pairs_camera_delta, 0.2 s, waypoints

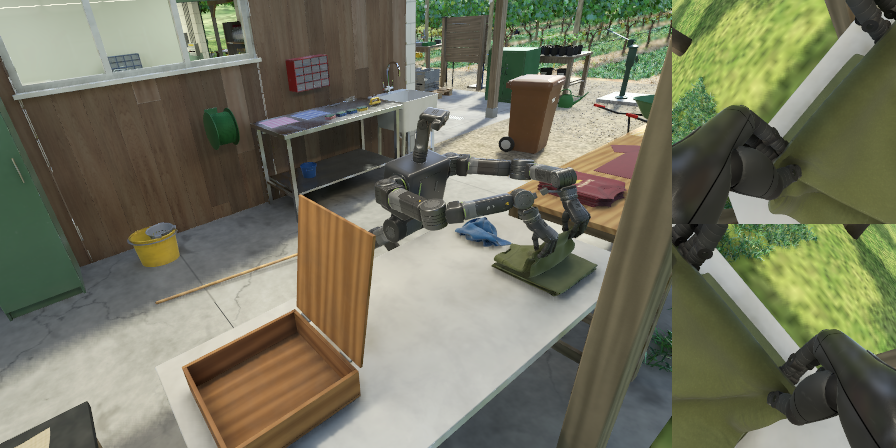R 750 103 1461, 3 86 51, 80 29 -53, 3, tips 17 34 125, 22 54 127, 7 51 126, -13 48 122, -28 49 110. L 905 41 1551, 6 84 54, -32 -49 81, 3, tips 19 -36 124, 21 -56 127, 2 -52 127, -13 -47 122, -28 -49 110. Base. Camera 982, -9 -88 -47

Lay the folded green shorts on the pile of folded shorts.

R: position x=+11 y=+21 z=-4 rotation rx=-0.6 ry=+0.6 rz=-0.8 grip=-3 thumb thumb_x=+2 thumb_y=+31 thumb_z=-14 index index_x=-3 index_y=-20 index_z=-9 middle middle_x=-1 middle_y=-10 middle_z=-6 ring ring_x=+0 ring_y=-1 ring_z=-1 little little_x=+0 little_y=+0 little_z=+0 | L: position x=+11 y=+20 z=-4 rotation rx=-1.4 ry=+0.1 rz=+0.0 grip=-2 thumb thumb_x=-1 thumb_y=-31 thumb_z=-14 index index_x=-1 index_y=+21 index_z=-9 middle middle_x=+2 middle_y=+11 middle_z=-6 ring ring_x=+0 ring_y=+0 ring_z=+0 | base forward=+0 left=+0 turn_left=+0.0
